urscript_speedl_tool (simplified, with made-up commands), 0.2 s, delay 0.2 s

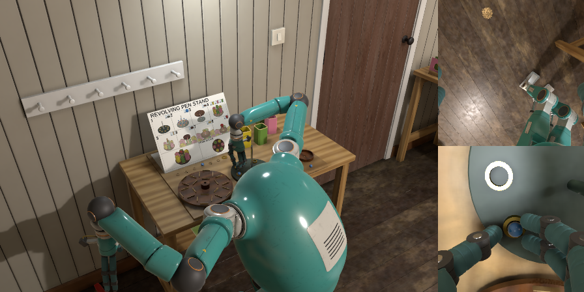R 46 1168 1619, 0 100 0, 63 0 -78, 18, tips 0 -17 146, 12 17 147, -12 18 147. L -350 989 852, 0 100 0, -3 0 100, 126, tips 0 75 145, 12 -74 147, -12 -74 147. Base. Camera 1998, -2 55 84, 100 3 0

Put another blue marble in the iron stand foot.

right: speedl(in_tool([-0.003, -0.004, -0.045, 0.00, 0.00, 0.00]), a=5)
right: rq_move(217)
right: set_thumb([0.000, 0.000, 0.000])
right: set_index([0.000, 0.000, 0.000])
right: set_middle([0.000, 0.000, 0.000])
left: speedl(in_tool([0.000, 0.000, 0.000, 0.00, 0.00, 0.00]), a=5)
left: rq_move(0)
left: set_thumb([0.000, 0.000, 0.000])
left: set_index([0.000, 0.000, 0.000])
left: set_middle([0.000, 0.000, 0.000])
set_base([0.000, 0.000, 0.00])
